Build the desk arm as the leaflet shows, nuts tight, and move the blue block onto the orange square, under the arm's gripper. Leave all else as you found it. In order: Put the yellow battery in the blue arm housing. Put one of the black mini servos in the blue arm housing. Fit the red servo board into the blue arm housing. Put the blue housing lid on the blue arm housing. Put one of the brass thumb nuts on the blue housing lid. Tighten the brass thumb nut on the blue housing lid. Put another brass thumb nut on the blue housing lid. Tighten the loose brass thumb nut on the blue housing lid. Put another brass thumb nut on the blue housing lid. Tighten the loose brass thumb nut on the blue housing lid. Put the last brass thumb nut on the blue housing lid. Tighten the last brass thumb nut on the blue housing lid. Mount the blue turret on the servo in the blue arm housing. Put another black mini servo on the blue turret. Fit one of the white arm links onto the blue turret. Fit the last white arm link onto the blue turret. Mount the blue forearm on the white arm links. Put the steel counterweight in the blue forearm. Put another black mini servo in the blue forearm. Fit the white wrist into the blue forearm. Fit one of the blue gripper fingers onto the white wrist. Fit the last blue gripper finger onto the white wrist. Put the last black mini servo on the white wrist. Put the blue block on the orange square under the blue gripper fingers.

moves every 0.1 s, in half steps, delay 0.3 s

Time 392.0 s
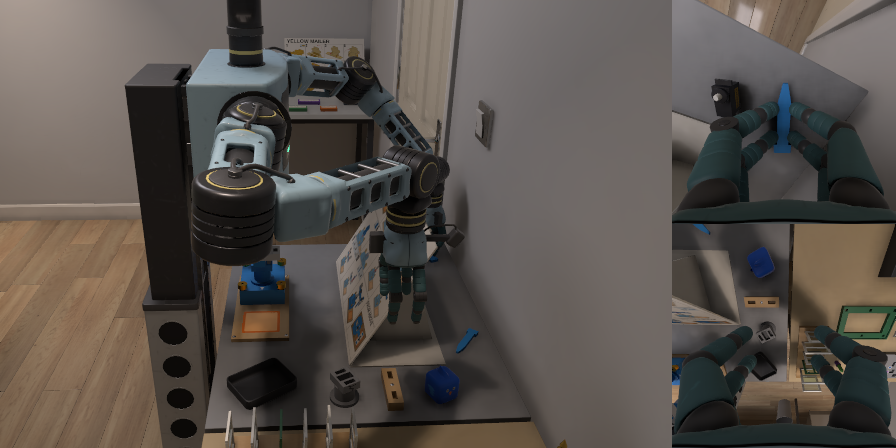C526 R531639456500600500508500400063t519460630i519539631m481539630r481460631e475578404 L566695608500600500585500552009t518513631i519487631m481486631r481512631e515591635

L495500492500452500500
L495500492500450500500
L495500492500452500500
L496500494500464500500
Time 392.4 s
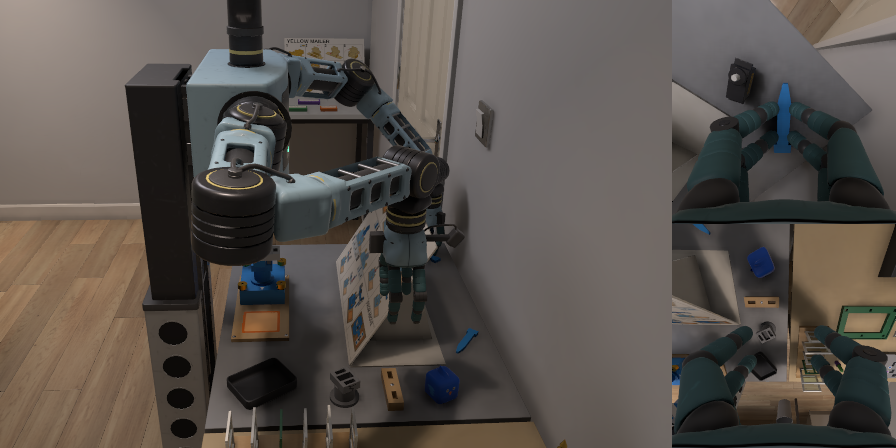C526 R531639456500600500508500400063t519460630i519539631m481539630r481460631e475578404 L566695606500600500569500573009t518513631i519487631m481486631r481512631e514592635

hold
hold
hold
hold
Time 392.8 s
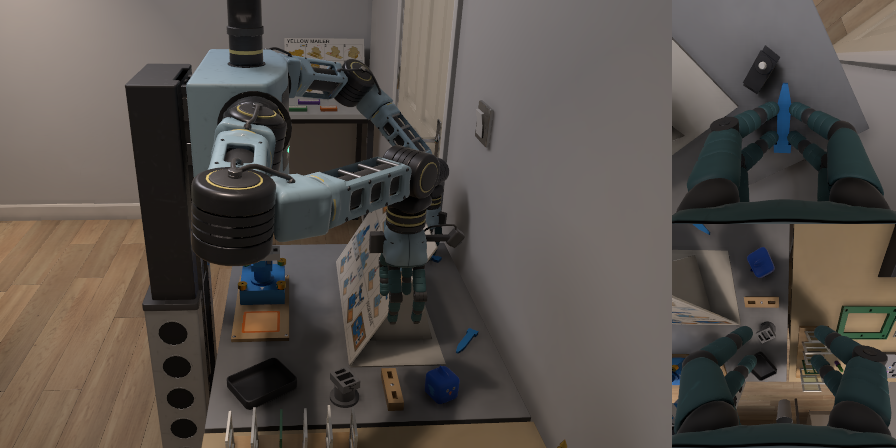C526 R531639456500600500508500400063t519460630i519539631m481539630r481460631e475578404 L565695605500600500550500587009t518513631i519487631m481486631r481512631e514592635

hold
Lt500497500i500504499m500504499r500496499
Lt500501500i500501500m500499500r500499500
Lt500502500i500498500m500498500r500502500
Lt500504500i500496500m500496500r500504500
Lt500504500i500495500m500496500r500505500
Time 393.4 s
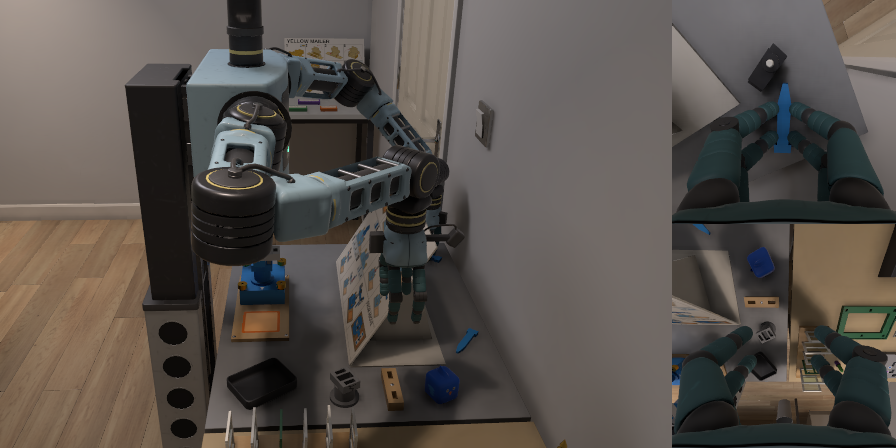C526 R531639456500600500508500400063t519460630i519539631m481539630r481460631e475578404 L565695605500600500548500588010t518513631i519487631m481486631r481512631e514592635

Li500496500
Lt500503500i500496500
hold
Lt500502500m500499500
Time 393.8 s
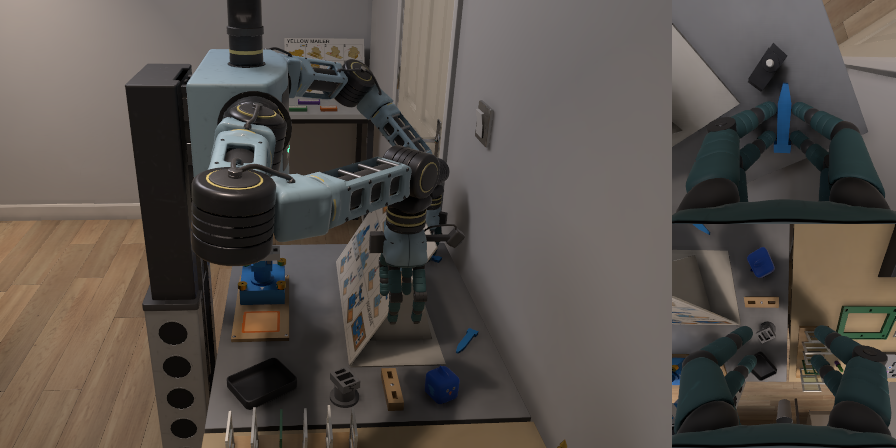C526 R531639456500600500508500400063t519460630i519539631m481539630r481460631e475578404 L565695605500600500548500588018t518517631i519483631m481482631r481517631e514592635

Li500499500
Li500501500m500498500
Lm500499500
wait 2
L498462502r500500499
L498428500
L498426500i500499500m500501500r500501500
hold
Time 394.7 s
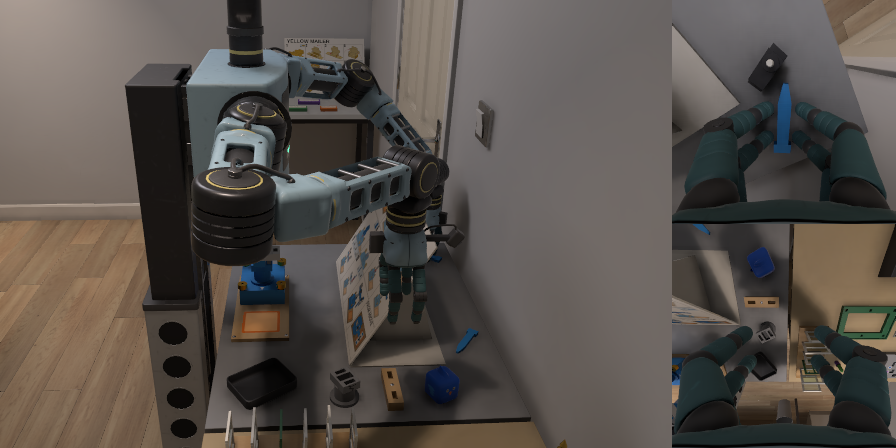C526 R531639456500600500508500400063t519460630i519539631m481539630r481460631e475578404 L565695605500600500548500588021t518519631i519482631m481480631r481517631e514592636

hold
hold
Lr500501500
hold
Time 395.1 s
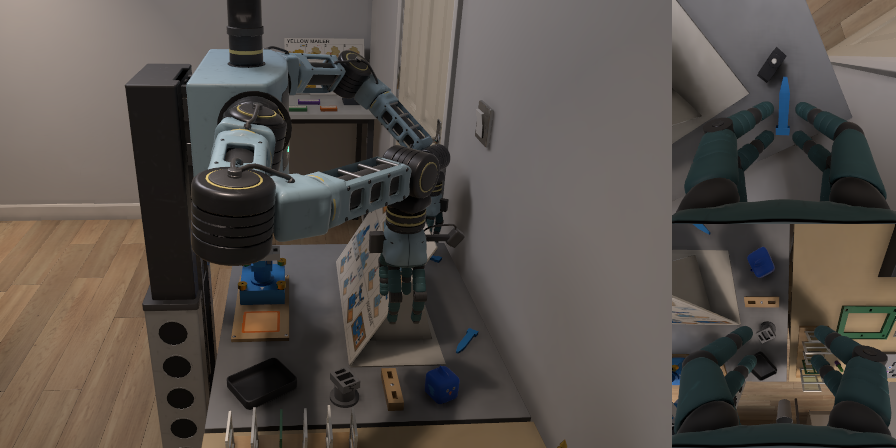C526 R531639456500600500508500400063t519460630i519539631m481539630r481460631e475578404 L565686605500600500548500588022t518519631i519481631m481481631r481518631e512587639

Li500499500m500499500
Lt500506502i500493502m500493502r500507502
Lt500522504i500478504m500478504r500522504
Lt500536502i500463502m500463502r500537502
Lt500537498i500460498m500460498r500540498
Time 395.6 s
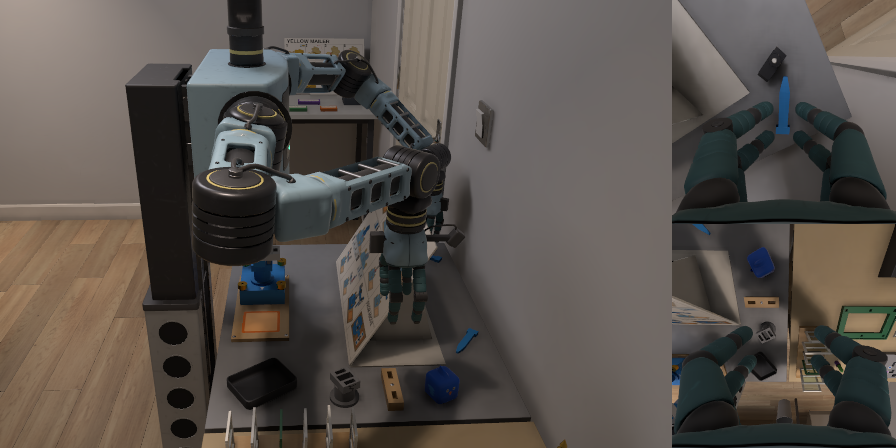C526 R531639456500600500508500400063t519460630i519539631m481539630r481460631e475578404 L565685605500600500548500588022t518520631i519481631m481481631r481519631e512587639

Lt500527496i500471496r500529496
Lr500516497
hold
hold
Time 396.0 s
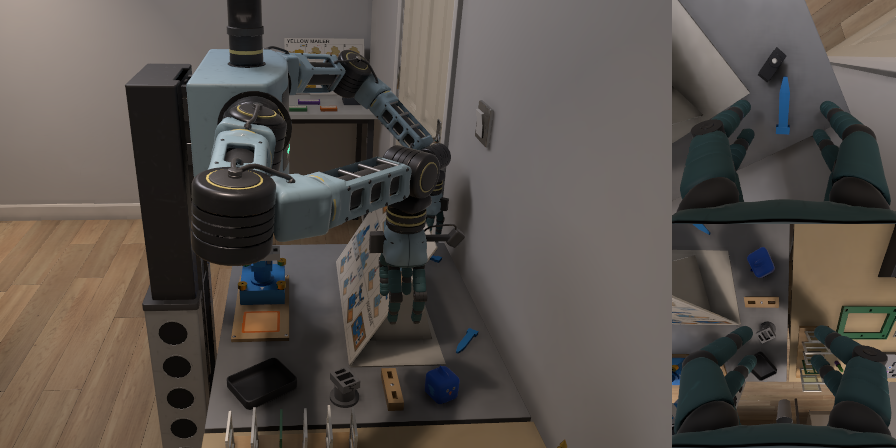C526 R531639456500600500508500400063t519460630i519539631m481539630r481460631e475578404 L565685605500600500548500588097t518557633i519444634m481444634r481555633e512587639

Lt500494500i500506500m500506500r500494500
L498502500t500488500i500512500m500512500r500488500
L498506500500502500500t500488500i500512500m500512500
L498508500t500489500i500511500m500511500r500490500
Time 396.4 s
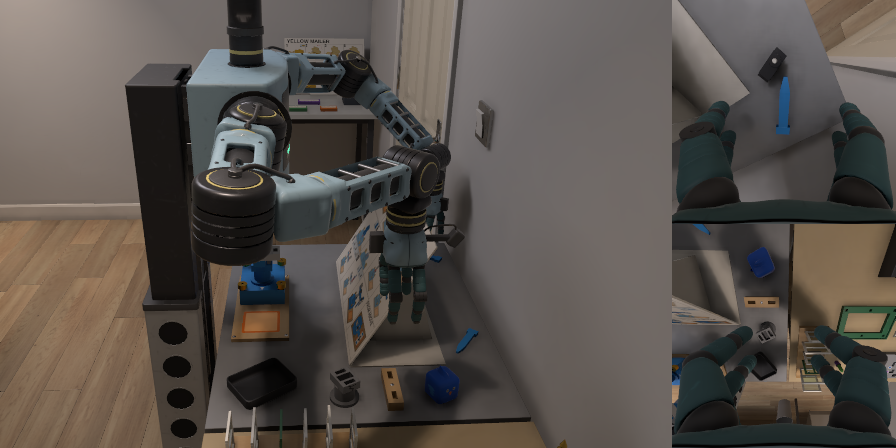C526 R531639456500600500508500400063t519460630i519539631m481539630r481460631e475578404 L565685605500600500548500588111t518565631i519436631m481436631r481565631e512587639

L498508502t500489500i500511500m500511500r500489500
L498506500t500489496i500511496m500511495r500489498
L498506500t500489490i500511491m500511490r500490493
L498506500t500484482i500515484m500515483r500488486
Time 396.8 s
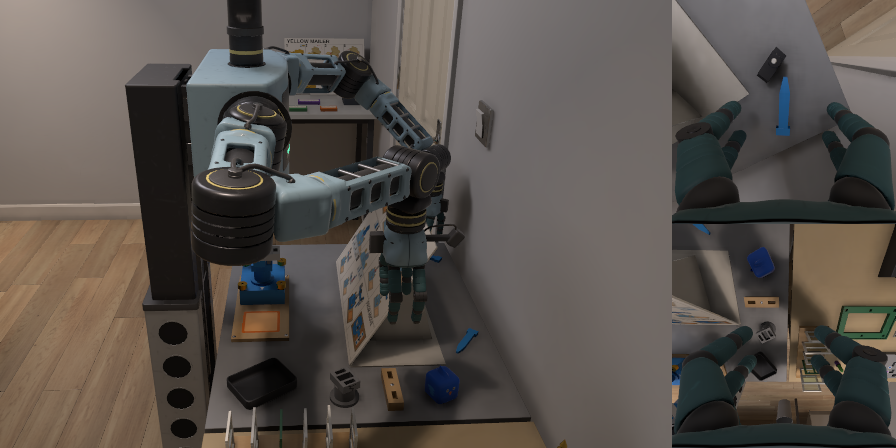C526 R531639456500600500508500400063t519460630i519539631m481539630r481460631e475578404 L565686605500600500549500587087t518551631i519448631m481449631r481553632e512587638

L498506500500502500500t500486484i500515484m500515484r500484483
L498506500t499489488i500512486m500512487r500486485
L498508500t500496496i500508491m500508492r500490489
Lt500497498i500503497m500503497r500497496
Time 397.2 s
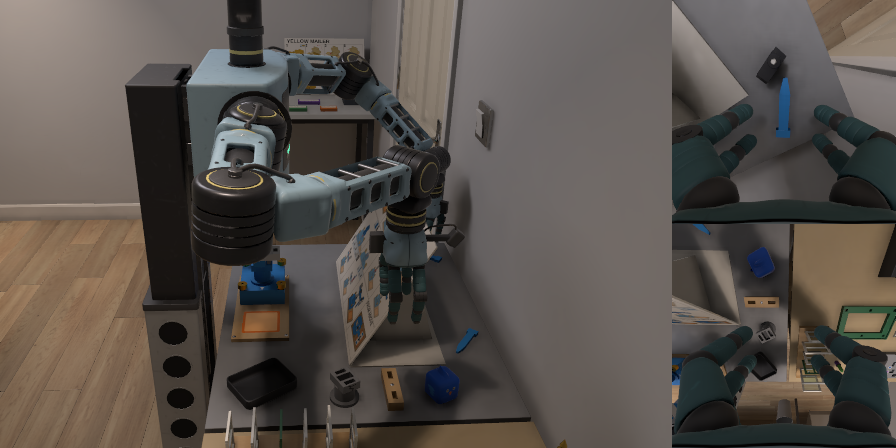C526 R531639456500600500508500400063t519460630i519539631m481539630r481460631e475578404 L565688605500600500549500587047t519531615i519467618m481467617r481535620e513588638

L498508502t500498499i500502498m500502498r500498497
L498506502500502498500i500502499m500502499r500498500
L498508500t500497498i500505498m500505498r500495498
L498508500t500500499i500501499m500501499r500498499
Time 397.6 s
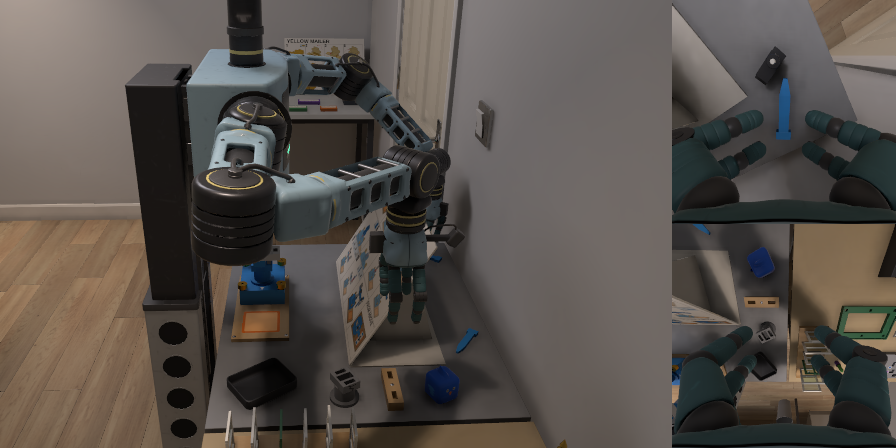C526 R531639456500600500508500400063t519460630i519539631m481539630r481460631e475578404 L565689605499600500550500587035t518525610i519474611m481474610r481526611e513589638

L498508500i500499500m500499500r500500499
L498506500r500502500
L498506500
L498506500500502500500
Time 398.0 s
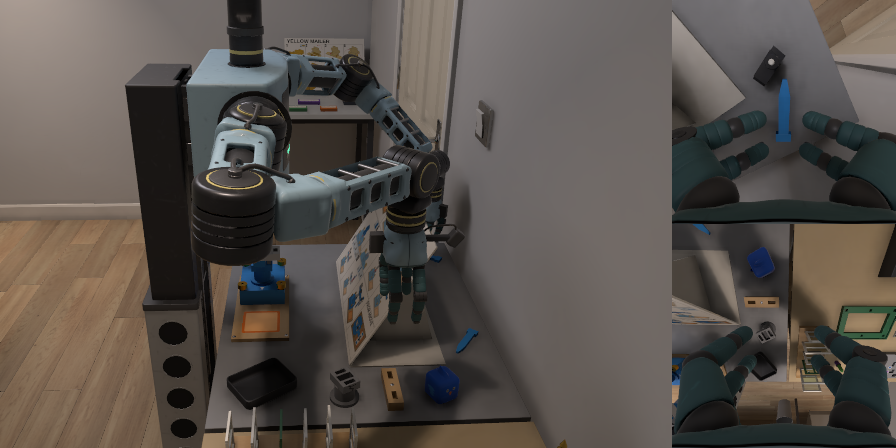C526 R531639456500600500508500400063t519460630i519539631m481539630r481460631e475578404 L565690605500600500550500586032t518524609i519476609m481476609r481524609e513589637

L498506502
L498506502
L498506502
L498508500
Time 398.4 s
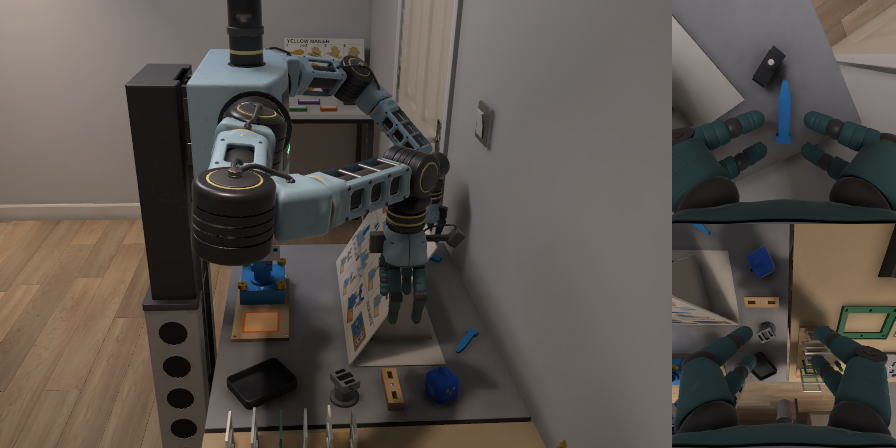C526 R531639456500600500508500400063t519460630i519539631m481539630r481460631e475578404 L565691605500600500551500586033t518525609i519475610m481475609r481525610e513590637

L498508500
L498508500500502500500
L498506500
L498506500
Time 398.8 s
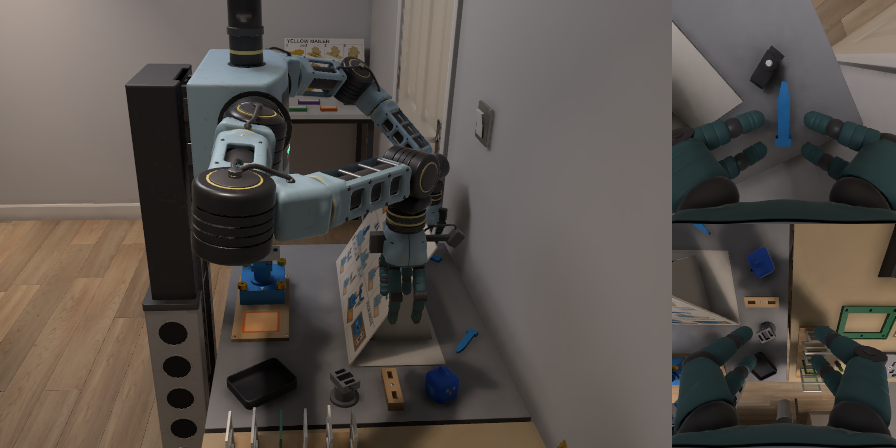C526 R531639456500600500508500400063t519460630i519539631m481539630r481460631e475578404 L565693605500600500551500586033t518525609i519475610m481475609r481525610e513591636

hold
hold
hold
hold
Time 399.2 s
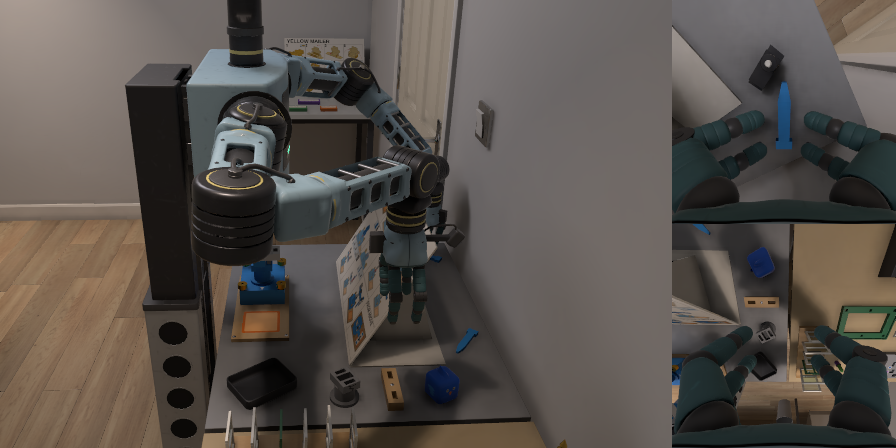C526 R531639456500600500508500400063t519460630i519539631m481539630r481460631e475578404 L565694605500600500552500586033t518525609i519475610m481475609r481525610e514591636

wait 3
L498516500t500495500i500504500m500505500r500495500
L498532500
L498544500t500495500i500504500
L498542500t500495500i500506500m500505500r500495500
L498528500t500495500m500505500r500495500
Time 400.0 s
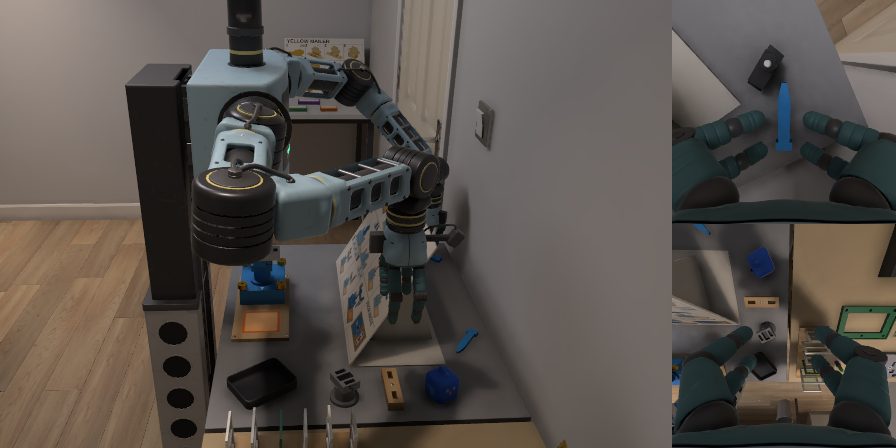C526 R531639456500600500508500400063t519460630i519539631m481539630r481460631e475578404 L565696605500600500552500586028t518521609i519477610m481478609r481522610e514593635

Lt500495500i500506500m500505500r500495500
Lt500495500i500506500m500505500r500495500
Lt500495500i500505500m500505500r500495500
L498504502t500495500i500505500m500505500r500495500
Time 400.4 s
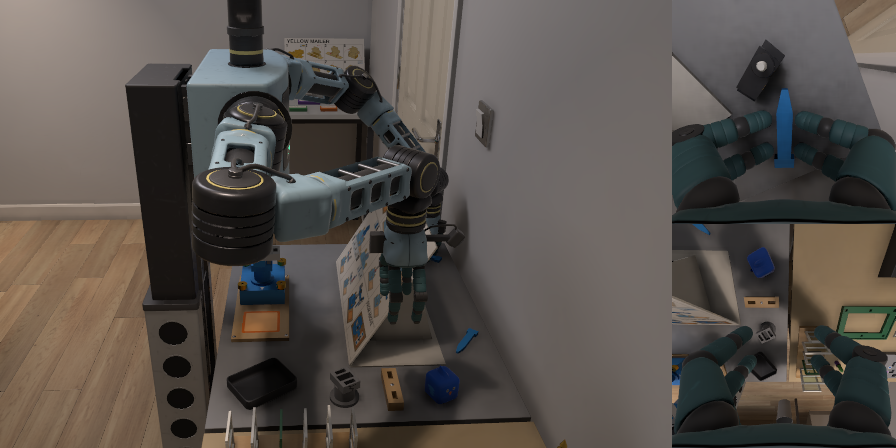C526 R531639456500600500508500400063t519460630i519539631m481539630r481460631e475578404 L565701604500600500552500586018t518516609i519482609m481483609r481517609e515596633

Lt500500499i500501500m500501500r500499500
Lt500499499i500504498m500503498r500497498
Lt500497497i500506496m500505496r500495496
hold
hold
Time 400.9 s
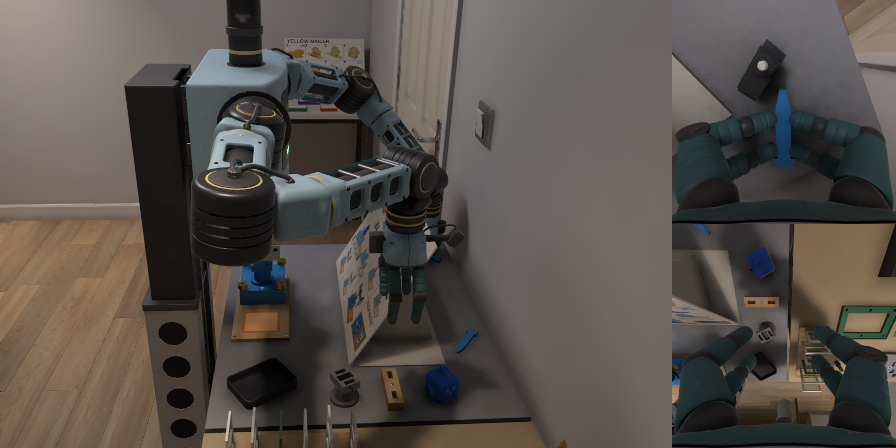C526 R531639455500600500508500400063t519460630i519539631m481539630r481460631e475578404 L565701604500600500552500586010t518513609i519486609m481487609r481513609e515596633

hold
L496462502e495472514
L492422501e490448527
L490374501
L484348501
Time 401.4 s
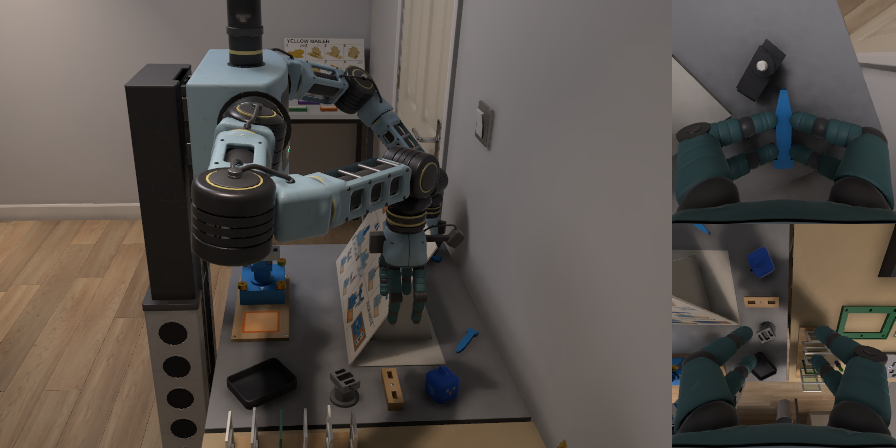C526 R531639455500600500508500400063t519460630i519539631m481539630r481460631e475578404 L565701604500600500552500586009t518512608i519487608m481487608r481513608e515595633

L480332501
L478326499
L478326499
L478324499
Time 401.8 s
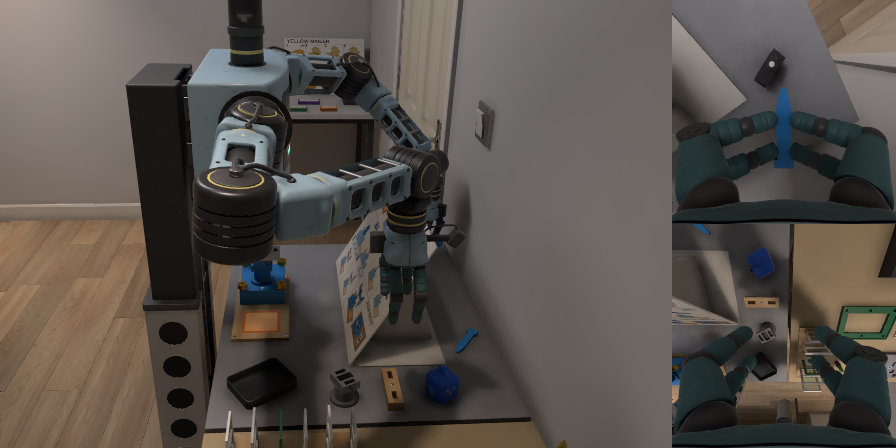C526 R531639456500600500508500400063t519460630i519539631m481539630r481460631e475578404 L564683605501600500552499586009t518512608i519487608m481487608r481513608e510583641

L478324501e454440527
L478326501e461444519
L478334499e465446514
L480350499
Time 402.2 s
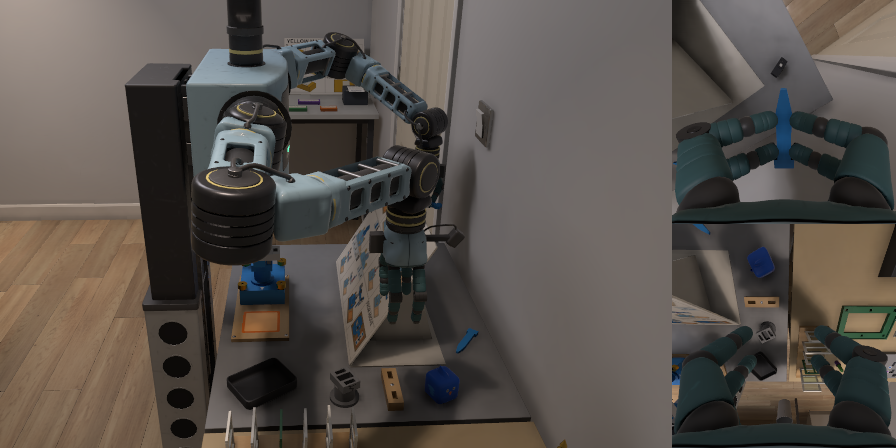C526 R531639456500600500508500400063t519460630i519539631m481539630r481460631e475578404 L561656604501600500552499586009t518512608i519487608m481487608r481513608e501574648

L486392499500500502500
hold
hold
L496492500
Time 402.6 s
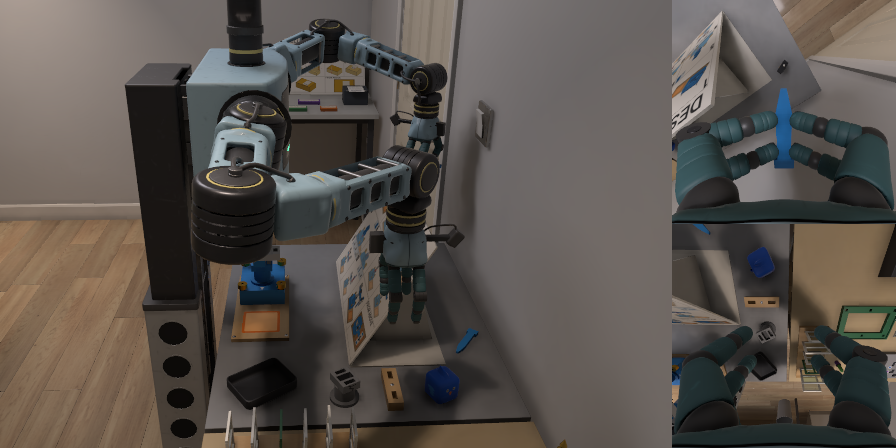C526 R531639456500600500508500400063t519460630i519539631m481539630r481460631e475578404 L558631604501600500552499586009t518512608i519487608m481487608r481513608e496566650

hold
hold
hold
hold
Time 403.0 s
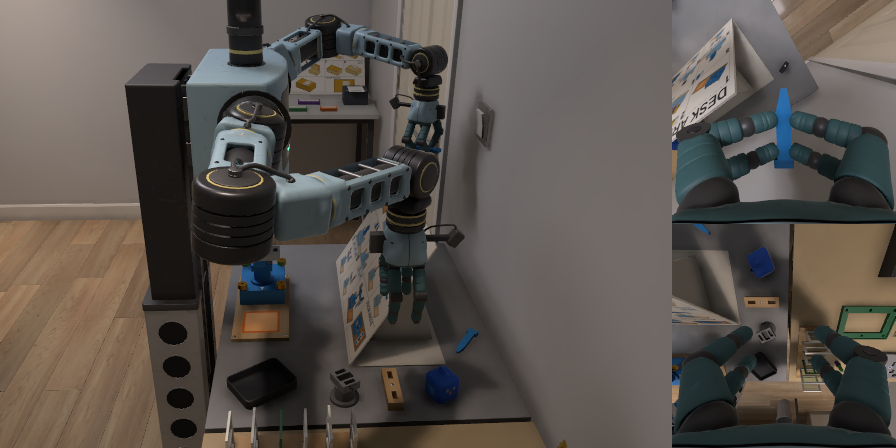C526 R531639456500600500508500400063t519460630i519539631m481539630r481460631e475578404 L558626604500600500552500586009t518512608i519487608m481487608r481513608e496566650

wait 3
B497500500
B486500500
B471500500
B457500500
B446501500
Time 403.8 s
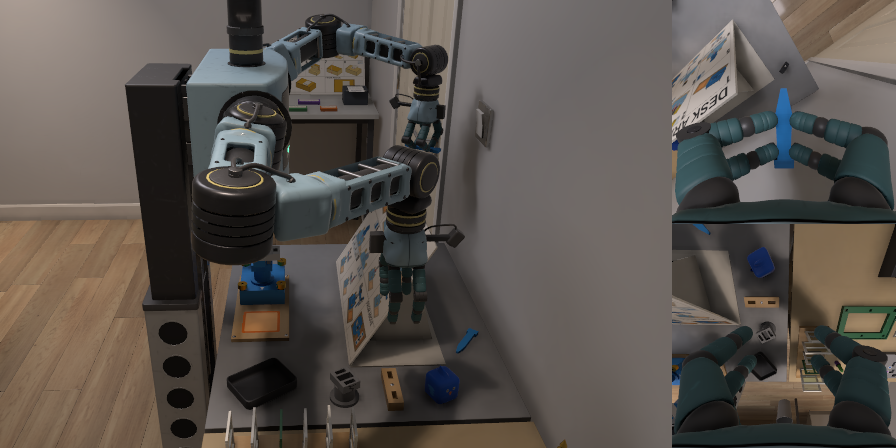C526 R531639456500600500508500400063t519460630i519539631m481539630r481460631e473578404 L557627604500600500552500586009t518512608i519487608m481487608r481513608e494566650

B439501500
B438501500
L504502500 B441500500
B448500500
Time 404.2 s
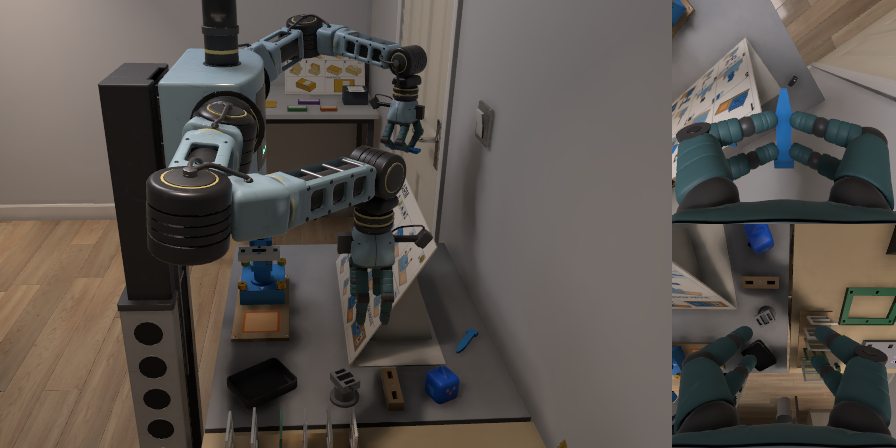C526 R511639454500600500508500400063t519460630i519539631m481539630r481460631e451578403 L538626603500600500552500586009t518512608i519487608m481487608r481513608e473566649

B458500500
B473501500
B488500500
hold
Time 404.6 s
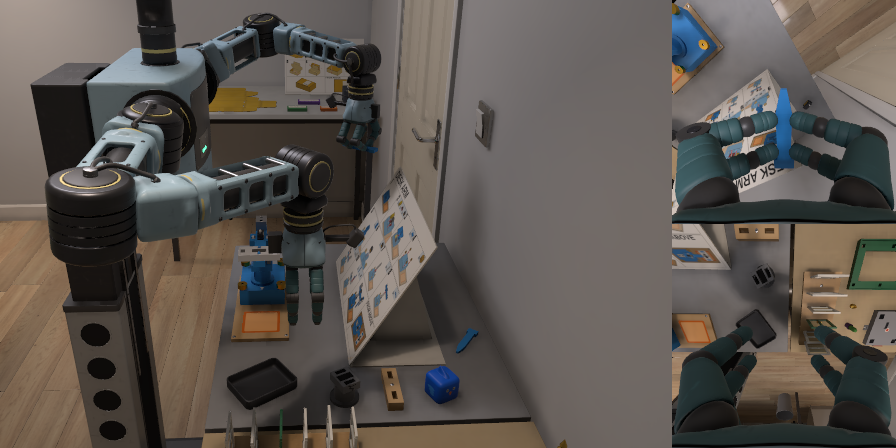C526 R488639453500600500508500400063t519460630i519539631m481539630r481460631e431578401 L515626602500600500552500586009t518512608i519487608m481487608r481513608e452565647

hold
hold
hold
hold
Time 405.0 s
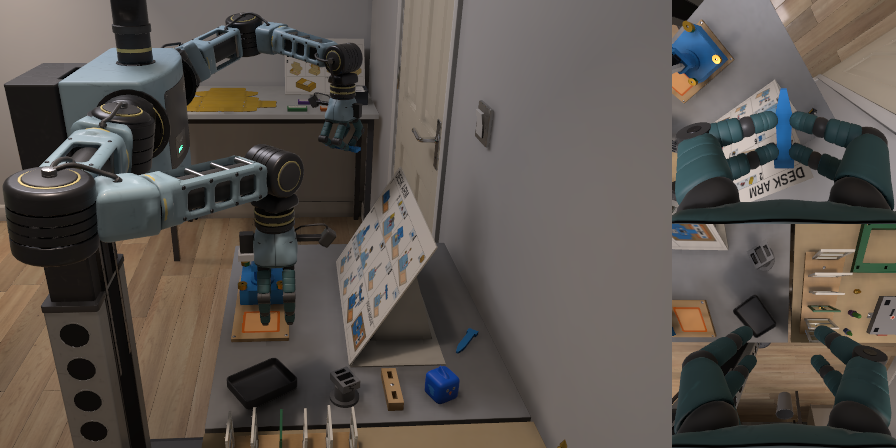C526 R483639453500600500508500400063t519460630i519539631m481539630r481460631e428578401 L510626601500600500552500586009t518512608i519487608m481487608r481513608e449565647

hold
hold
hold
R508494533508502501500t500507500i500494500m500493500r500506500 L500482500
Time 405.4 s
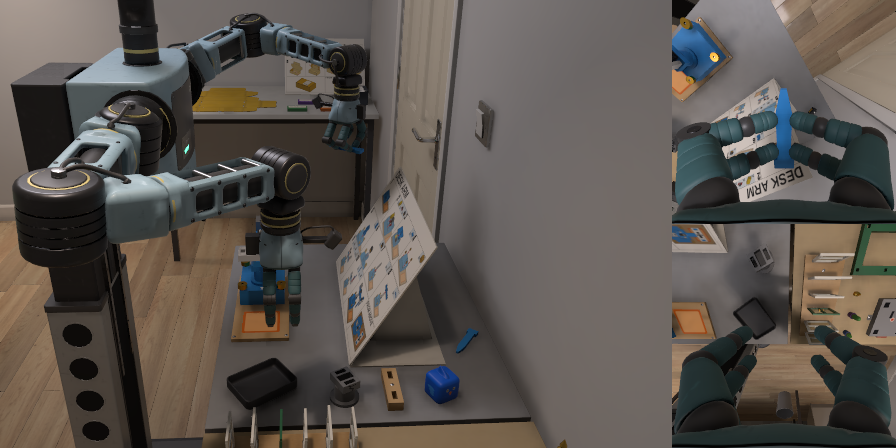C526 R484639453500600500508500400063t519460630i519539631m481539630r481460631e428578401 L511626601500600500552500586009t518512608i519487608m481487608r481513608e449565647

R510486567518506501500t500513500i500488500m500487500r500512500 L494468496498504498500
R513478605528510500500t500513500i500488500r500512500 L486478469489526485500
R513474631534512500500t500511500i500488500m500488500r500512500 L478506440480552475500
R512474647538512500500t500502500i500496500m500496500r500504500 L470536414468574466500
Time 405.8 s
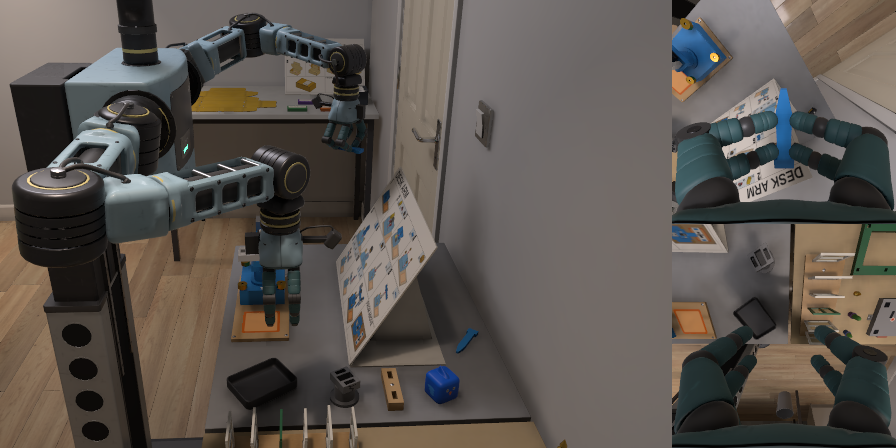C526 R484639455500600501507501400057t519463630i519537631m481537630r481462631e430578401 L511625601500600500552500586009t518512608i519487608m481487608r481513608e449565647

R508472655540514501500t500508498i500486497m500486497r500514497 L464550399458586463500
R506472657540514501500t500501500i500497500m500498500r500504499 L463556393450592465500
R502472656540514499500t500509498i500486496m500487496r500515496 L463558391444594470500
R502474654542514499500t500499501i500502501m500503501r500498501e584512536 L463560389439594476500
